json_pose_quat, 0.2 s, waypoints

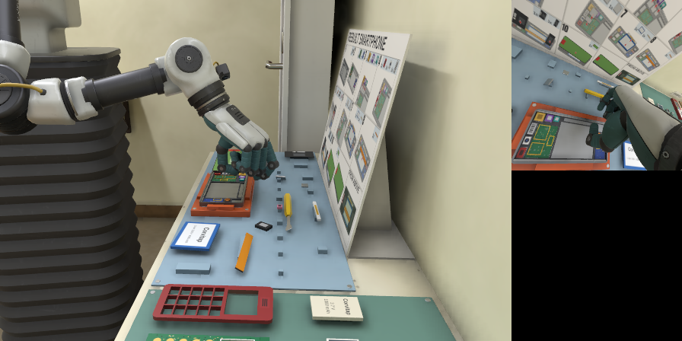R 433 -413 867, -5 7 -100, 89 -46 -7, 16, tips 18 25 107, 17 68 108, 7 43 74, -10 40 66, -22 39 60. Base. Camera 361 -1104 1132, 12 93 -34, 99 -13 0
{"arm": {"position": [0.433, -0.413, 0.867], "rotation": [0.041, -0.853, -0.520, 0.003], "gripper": 0.016, "thumb": [0.018, 0.025, 0.107], "index": [0.017, 0.068, 0.108], "middle": [0.007, 0.043, 0.074], "ring": [-0.010, 0.040, 0.066], "little": [-0.022, 0.039, 0.060]}, "base": [0.000, 0.000, 0.000]}

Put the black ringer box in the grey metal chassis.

{"arm": {"position": [0.443, -0.469, 0.868], "rotation": [0.027, -0.895, -0.444, -0.017], "index": [0.017, 0.069, 0.108], "middle": [0.007, 0.043, 0.073], "little": [-0.021, 0.039, 0.059]}}
